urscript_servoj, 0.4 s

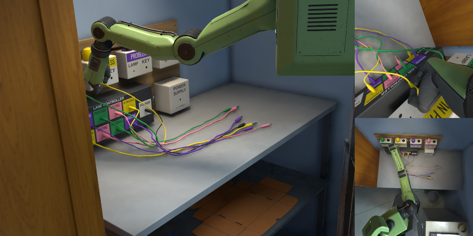R joints 57 13 48 -84 -87, 696 -358 1041, 14 -72 -67, 39 67 -63, 0, tips 18 35 107, 19 57 108, 7 44 65, -10 42 57. Torso joints 809. Base. Camera 154 993 1455, 20 -91 -36, -98 -19 -6
servoj([0.9938, 0.2186, 0.8433, -1.4612, -1.5226])
rq_move(255)
set_thumb([0.018, 0.035, 0.107])
set_index([0.019, 0.057, 0.108])
set_middle([0.007, 0.044, 0.065])
set_ring([-0.010, 0.042, 0.057])
set_torso([0.809])
set_base([0.000, 0.000, 0.0000])

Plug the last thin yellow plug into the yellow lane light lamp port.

servoj([1.0063, 0.2163, 0.8334, -1.4610, -1.5199])
set_thumb([0.018, 0.039, 0.105])
set_index([0.020, 0.052, 0.106])
set_base([0.000, 0.000, -0.0004])
